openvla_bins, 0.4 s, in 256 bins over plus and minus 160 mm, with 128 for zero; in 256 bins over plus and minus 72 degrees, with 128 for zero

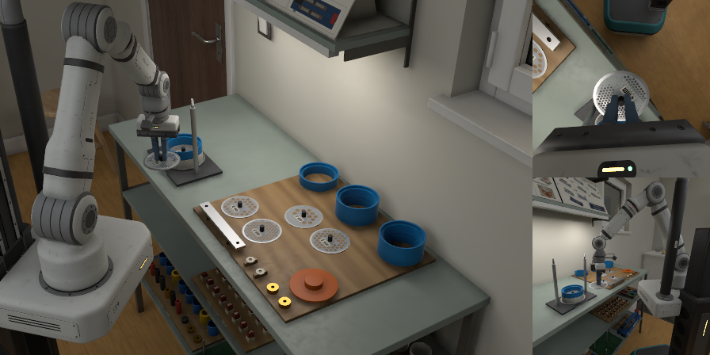R -297 -61 1908, 0 84 55, -100 -4 7, 11. Base. Camera 1099, 0 -84 -54

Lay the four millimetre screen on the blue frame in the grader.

128 89 176 128 128 128 0 128 128 128
